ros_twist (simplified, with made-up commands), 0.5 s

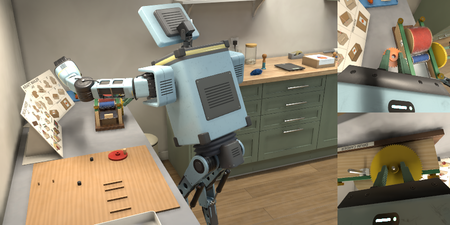R 539 142 932, 38 65 -66, -90 43 -9, 36. L 674 380 1074, 45 -50 -74, -75 -67 0, 21. Base. Camera -1204 1137 1620, 74 -57 -36, -62 -78 -4

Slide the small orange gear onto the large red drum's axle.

right_twist: {linear: {x: -0.020, y: -0.067, z: 0.013}, angular: {x: 0.03, y: 0.07, z: -0.12}}
right_gripper: {position: 0.029}
left_twist: {linear: {x: 0.000, y: 0.000, z: 0.000}, angular: {x: 0.00, y: 0.00, z: 0.00}}
left_gripper: {position: 0.000}
cmd_vel: {linear: {x: 0.000, y: 0.000}, angular: {z: 0.000}}
